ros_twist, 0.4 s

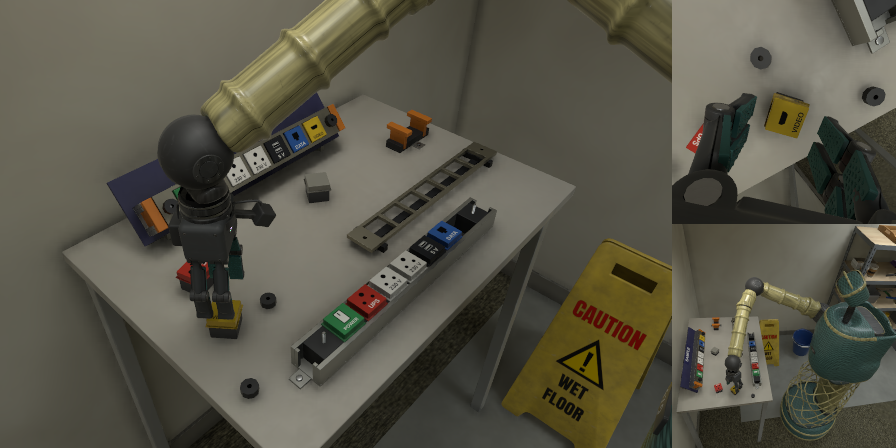R 731 66 934, -1 1 -100, -57 82 1, 66. Base. Camera 278 399 1523, 45 -61 -65, -79 -61 2

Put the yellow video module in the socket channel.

twist: {linear: {x: -0.002, y: 0.002, z: -0.022}, angular: {x: 0.00, y: 0.00, z: -0.01}}
gripper: {position: 0.066}
cmd_vel: {linear: {x: 0.000, y: 0.000}, angular: {z: 0.000}}
